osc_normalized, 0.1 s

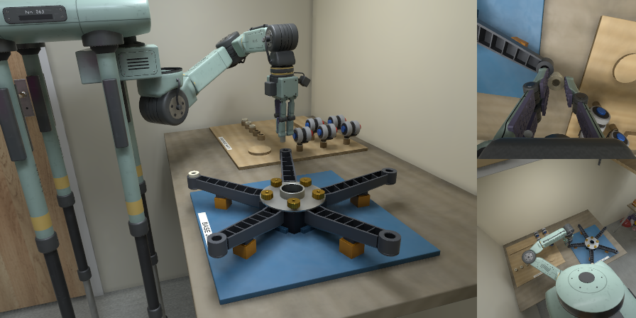R 541 -159 144, 0 1 -100, -14 99 1, 23. Base. Camera 181 -1066 419, 23 91 -35, 96 -26 -6

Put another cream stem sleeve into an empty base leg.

[-0.004, -0.038, -0.004, 0.000, 0.000, 0.000, 0.99, 0.000, 0.000, 0.000]
